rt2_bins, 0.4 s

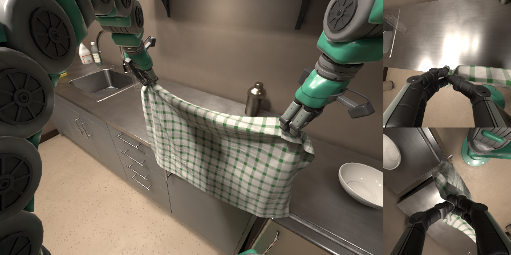R 253 -368 336, 16 -9 -98, -12 99 -11, 0, tips 0 2 142, 12 8 147, -12 13 143. L 643 -70 334, 44 -18 -88, -75 -62 -25, 0, tips 0 7 144, 12 -4 144, -12 -4 146. Camera 31 -28 593, 74 -25 -63, -32 -95 0

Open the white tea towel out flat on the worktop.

0 146 176 177 117 116 183 255 128 128 128 128 128 128 128 128 128 150 176 177 122 79 131 255 128 128 128 128 128 128 128 128 128
